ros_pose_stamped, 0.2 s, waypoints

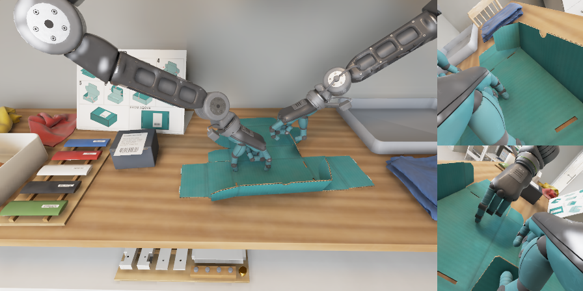R 71 -116 47, -1 12 -99, 2 99 12, 29, tips 16 16 107, 16 78 108, 6 43 74, -10 40 66. L -11 10 14, 0 -2 -100, 7 100 -2, 49, tips 12 -3 123, 15 -91 124, 6 -44 75, -10 -40 66. Base. Camera -566 145 471, 83 -6 -55, -8 -100 -1
right_pose: {position: {x: 0.0714, y: -0.1156, z: 0.0468}, orientation: {x: -0.008, y: -0.998, z: -0.059, w: 0.003}}
right_gripper: {position: 0.0292}
right_thumb: {thumb_x: 0.0164, thumb_y: 0.0163, thumb_z: 0.1068}
right_index: {index_x: 0.0161, index_y: 0.0776, index_z: 0.1076}
right_middle: {middle_x: 0.0061, middle_y: 0.0434, middle_z: 0.0740}
right_ring: {ring_x: -0.0099, ring_y: 0.0403, ring_z: 0.0657}
left_pose: {position: {x: -0.0109, y: 0.0101, z: 0.0142}, orientation: {x: -0.033, y: -0.999, z: 0.011, w: 0.001}}
left_gripper: {position: 0.0490}
left_thumb: {thumb_x: 0.0118, thumb_y: -0.0034, thumb_z: 0.1234}
left_index: {index_x: 0.0151, index_y: -0.0912, index_z: 0.1236}
left_middle: {middle_x: 0.0063, middle_y: -0.0436, middle_z: 0.0747}
left_ring: {ring_x: -0.0103, ring_y: -0.0403, ring_z: 0.0664}
base: {forward: 0.0000, left: 0.0000, turn_left: 0.000}

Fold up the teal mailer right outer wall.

right_pose: {position: {x: 0.0710, y: -0.1393, z: 0.0468}, orientation: {x: -0.007, y: -0.998, z: -0.059, w: 0.004}}
right_gripper: {position: 0.0297}
right_thumb: {thumb_x: 0.0162, thumb_y: 0.0157, thumb_z: 0.1062}
right_middle: {middle_x: 0.0061, middle_y: 0.0429, middle_z: 0.0744}
right_ring: {ring_x: -0.0100, ring_y: 0.0403, ring_z: 0.0652}
left_pose: {position: {x: -0.0117, y: 0.0149, z: -0.0008}, orientation: {x: -0.034, y: -0.999, z: -0.008, w: 0.001}}
left_gripper: {position: 0.0337}
left_thumb: {thumb_x: 0.0145, thumb_y: -0.0147, thumb_z: 0.1234}
left_index: {index_x: 0.0160, index_y: -0.0772, index_z: 0.1236}
left_middle: {middle_x: 0.0063, middle_y: -0.0436, middle_z: 0.0748}
left_ring: {ring_x: -0.0098, ring_y: -0.0404, ring_z: 0.0662}
base: {forward: 0.0000, left: 0.0002, turn_left: 0.000}
